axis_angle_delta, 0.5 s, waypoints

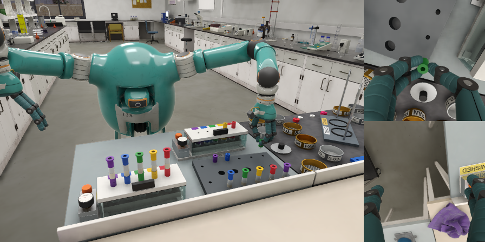R 553 -316 237, 1 0 -100, 0 100 0, 126, tips 0 -75 146, 12 74 147, -12 74 147. L 465 459 85, 5 2 -100, -92 -38 -5, 6, tips 0 13 145, 12 -10 147, -12 -10 147. Camera 1217 45 527, -90 14 -41, 15 99 1

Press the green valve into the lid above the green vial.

right position: 0.0 0.0 0.0
left position: -6.4 -9.1 6.0; rotation: -0.03 0.01 -1.00 7.5; gripper: 0.0; thumb: 0.0 -1.1 -0.5; index: 0.0 0.9 -0.4; middle: 0.0 0.8 -0.4
